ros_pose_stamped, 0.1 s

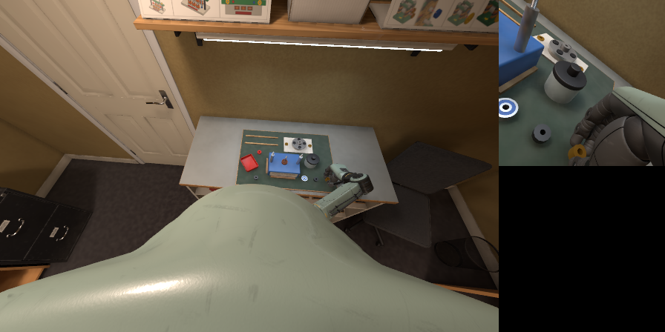R 496 -431 49, 0 1 -100, 100 -5 0, 12, tips 19 40 148, 31 71 150, 7 71 150, -13 52 67. Camera 95 2 915, 47 2 -88, 4 -100 0
pose: {position: {x: 0.4959, y: -0.4311, z: 0.0487}, orientation: {x: -0.723, y: -0.690, z: -0.003, w: 0.003}}
gripper: {position: 0.0116}
thumb: {thumb_x: 0.0193, thumb_y: 0.0402, thumb_z: 0.1479}
index: {index_x: 0.0307, index_y: 0.0711, index_z: 0.1498}
middle: {middle_x: 0.0075, middle_y: 0.0706, middle_z: 0.1496}
ring: {ring_x: -0.0134, ring_y: 0.0515, ring_z: 0.0670}

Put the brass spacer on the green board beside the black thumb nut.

pose: {position: {x: 0.4959, y: -0.4314, z: 0.0345}, orientation: {x: -0.724, y: -0.690, z: 0.000, w: -0.001}}
gripper: {position: 0.0000}
thumb: {thumb_x: 0.0213, thumb_y: 0.0482, thumb_z: 0.1459}
index: {index_x: 0.0297, index_y: 0.0662, index_z: 0.1478}
middle: {middle_x: 0.0075, middle_y: 0.0666, middle_z: 0.1476}
ring: {ring_x: -0.0134, ring_y: 0.0516, ring_z: 0.0670}
